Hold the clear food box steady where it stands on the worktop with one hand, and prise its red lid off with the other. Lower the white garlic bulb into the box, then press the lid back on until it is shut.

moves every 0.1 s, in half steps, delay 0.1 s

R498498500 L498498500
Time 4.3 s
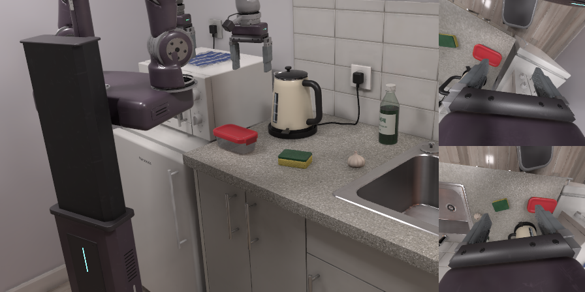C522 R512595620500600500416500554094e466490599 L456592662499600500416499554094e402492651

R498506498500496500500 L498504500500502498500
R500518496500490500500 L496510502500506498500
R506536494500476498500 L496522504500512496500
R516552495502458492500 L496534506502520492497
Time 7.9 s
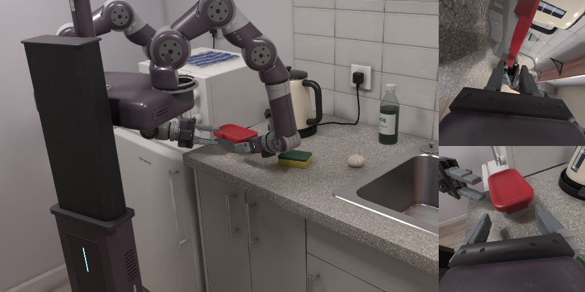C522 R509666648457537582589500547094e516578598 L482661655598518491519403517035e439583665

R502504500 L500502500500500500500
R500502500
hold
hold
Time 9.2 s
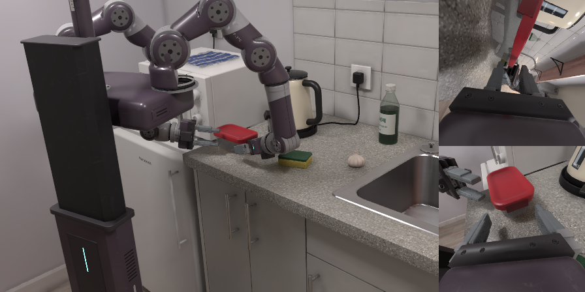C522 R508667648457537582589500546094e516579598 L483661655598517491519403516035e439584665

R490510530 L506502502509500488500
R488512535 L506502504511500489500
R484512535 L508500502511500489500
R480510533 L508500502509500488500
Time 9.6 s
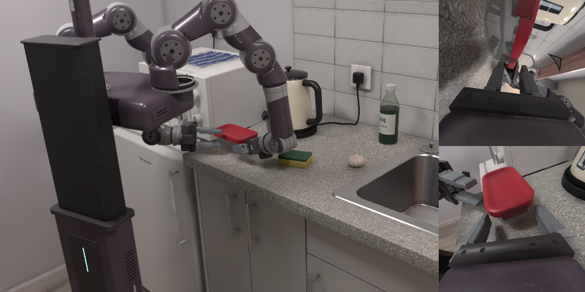C522 R507669655457537582589500546094e515581603 L485662656599511491511401509035e438588665

R483508527 L506502502509500488500
R485506521e479512515 L504502502508500490500e496514500
R491502512 L502500500506500494500
R496498504
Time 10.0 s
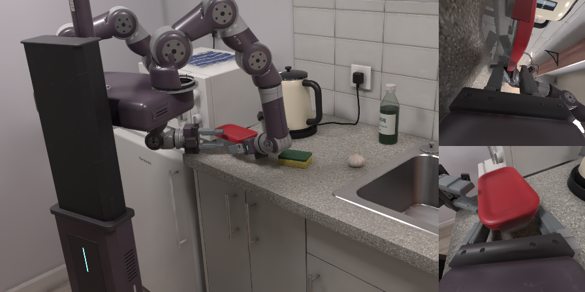C522 R504672660457537582589500546094e512583607 L487663656600504492504400503035e438592664

hold
hold
R498498500500500500460 L498498500
R496498500500500500460
R496498500500500500460
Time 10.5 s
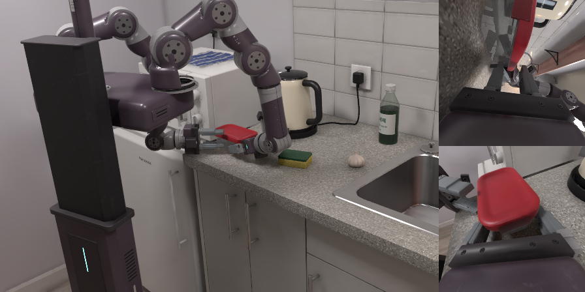C522 R504671661457537582589500546082e512583608 L487663656600503492504400503035e437593664

R496498500500500500490
R498498500500500500490
R498498498500500500490
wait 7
L496498500
hold
L496496500
hold
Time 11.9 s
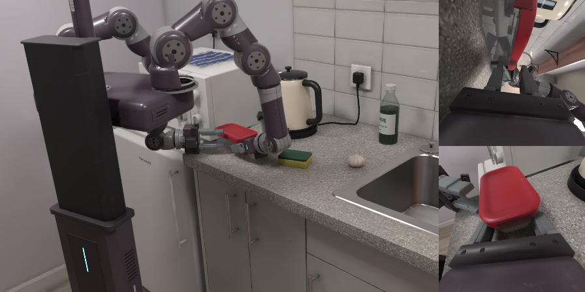C522 R504671661457537582589500546075e512583608 L487663656600504492504400503035e437592664

hold
L498500500500502500500
L498498502500506500500
L498496506498512500500
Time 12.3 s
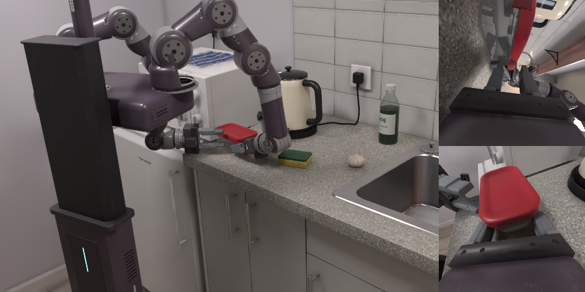C522 R504671661457537582589500546075e512583608 L486662656600504491504400503035e437592664

L500494508498510500500
L504496508500506500500
L506498506
L506498506
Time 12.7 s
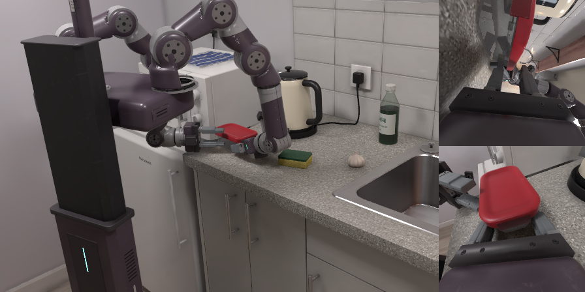C522 R504671661457537582589500546075e512583608 L487662658599504485504400503035e436591669

L506498506
L508498506
R496498500 L508498506
L494498498
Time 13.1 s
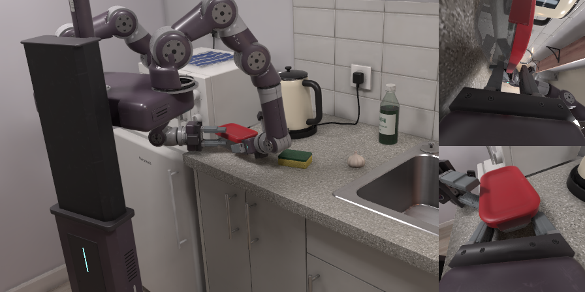C522 R504671661458538583589500545075e512583608 L489662659599504485504400503035e436591671

R492498498
R496498498
hold
hold
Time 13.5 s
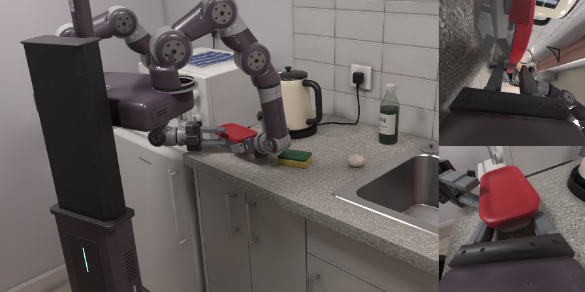C522 R504671661457537582589500546075e512583608 L488662659599504485504400503035e436591670

L498498500
L494498498
L488498493
L488498491500500500477
hold
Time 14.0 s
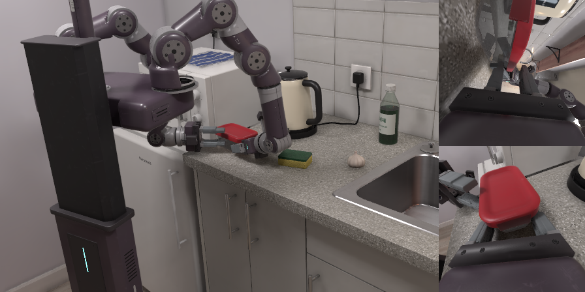C522 R504671661457537582589500546075e512583608 L487662658599504485504400503035e436591670

L496498498
hold
hold
L498498500500500498496
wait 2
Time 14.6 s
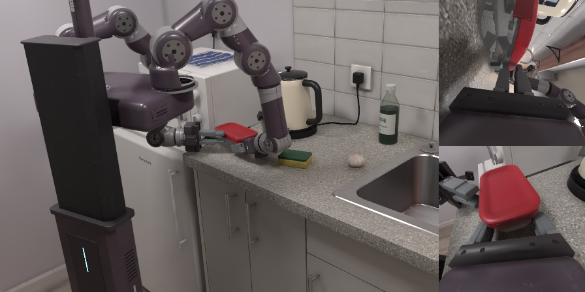C522 R504671661457537582589500546075e512583608 L487662658599504485504400503015e436592670

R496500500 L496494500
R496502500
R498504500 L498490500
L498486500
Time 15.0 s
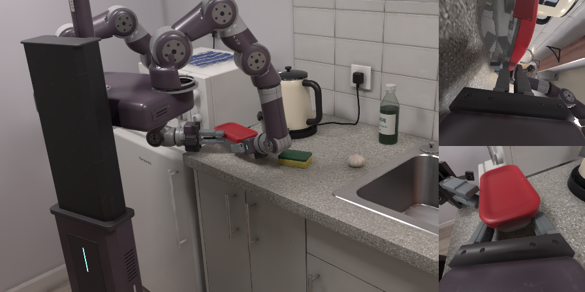C522 R504671661457537582589501546075e512583608 L487662658599504485505400503015e436591670

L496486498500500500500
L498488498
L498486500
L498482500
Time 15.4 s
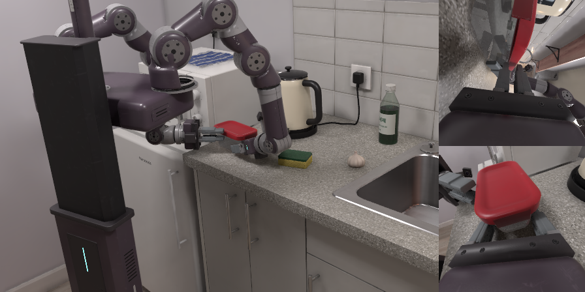C522 R504671661457537583589500546075e512584608 L487659657599504485504400503016e437589670

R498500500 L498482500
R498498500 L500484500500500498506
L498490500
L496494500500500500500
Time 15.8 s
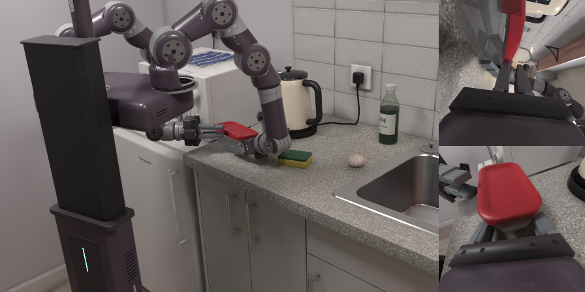C522 R504671661457537582589500546075e512584608 L487656658599504485504400503016e437586670

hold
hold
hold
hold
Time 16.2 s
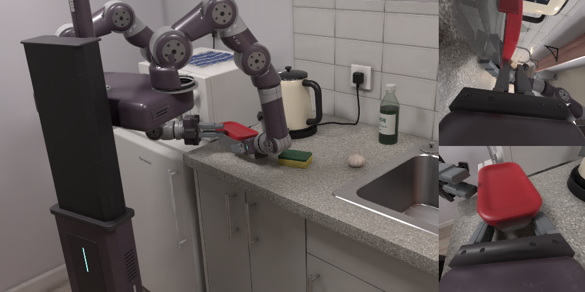C522 R504671661457537582589500546075e512583608 L487656658599504485504400503012e437585670

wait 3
L496500498500500502504
L494502498498500504507
L494504498498500506500
L494506498498500508503
